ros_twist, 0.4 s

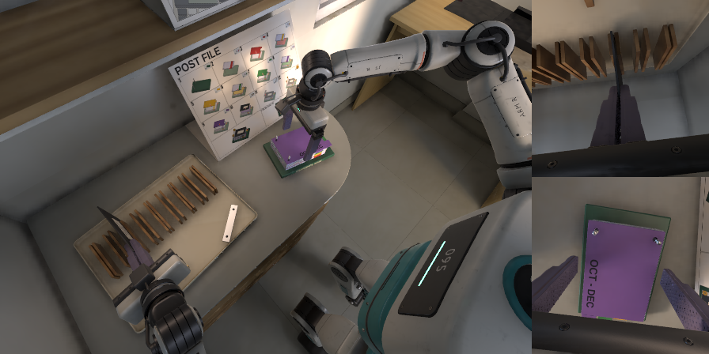R 541 -152 896, 0 1 -100, 94 -33 0, 117. L 608 363 918, 87 0 -50, -1 100 0, 3. Camera 329 249 1507, 28 -36 -89, -72 -69 5

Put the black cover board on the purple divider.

right_twist: {linear: {x: -0.016, y: 0.093, z: 0.115}, angular: {x: 0.01, y: 0.00, z: 0.68}}
right_gripper: {position: 0.117}
left_twist: {linear: {x: -0.046, y: -0.005, z: 0.184}, angular: {x: -0.01, y: -0.01, z: 0.00}}
left_gripper: {position: 0.000}
